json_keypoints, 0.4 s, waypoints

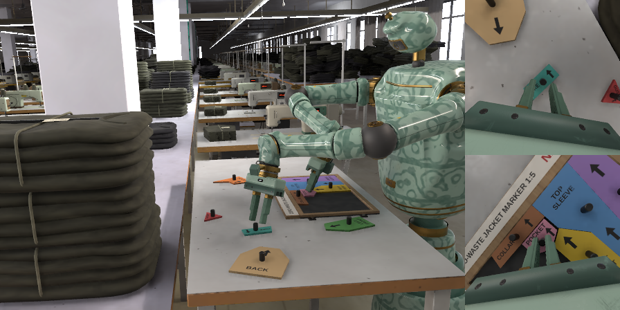R 398 -104 28, 25 -24 -94, -69 -72 0, 12. L 651 152 36, 28 20 -94, 59 -81 0, 28. Base. Camera 924 1279 491, -17 -96 -23, -98 19 -3
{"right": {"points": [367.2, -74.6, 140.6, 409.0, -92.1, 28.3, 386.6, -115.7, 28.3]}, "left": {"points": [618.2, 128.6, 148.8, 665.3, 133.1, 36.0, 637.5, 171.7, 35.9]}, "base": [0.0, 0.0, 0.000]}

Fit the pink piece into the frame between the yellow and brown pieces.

{"right": {"points": [368.2, -79.8, 138.6, 405.7, -101.8, 26.3, 391.9, -116.3, 26.4]}, "left": {"points": [624.8, 133.8, 137.1, 672.2, 138.2, 24.4, 644.4, 176.8, 24.3]}}
